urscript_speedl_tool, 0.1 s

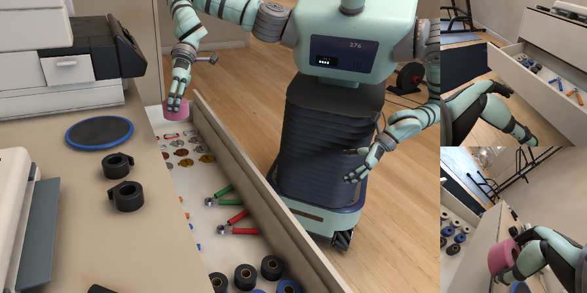R -105 343 728, -21 95 -24, -4 -25 -97, 61, tips 13 3 105, 18 77 106, 3 78 105. L 395 571 792, -71 59 37, 18 -36 91, 81, tips 13 10 103, 18 -89 104, 3 -89 105. Camera 829, 1 54 84, 100 -1 0

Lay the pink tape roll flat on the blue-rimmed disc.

speedl(in_tool([-0.238, -0.010, -0.009, 0.18, -0.20, 0.87]), a=5) # right
rq_move(108) # right
set_thumb([0.000, 0.000, 0.000]) # right
set_index([0.000, 0.000, 0.000]) # right
set_middle([0.000, 0.000, 0.000]) # right
speedl(in_tool([0.000, 0.000, 0.000, 0.00, 0.00, 0.00]), a=5) # left
rq_move(0) # left
set_thumb([0.000, 0.000, 0.000]) # left
set_index([0.000, 0.000, 0.000]) # left
set_middle([0.000, 0.000, 0.000]) # left
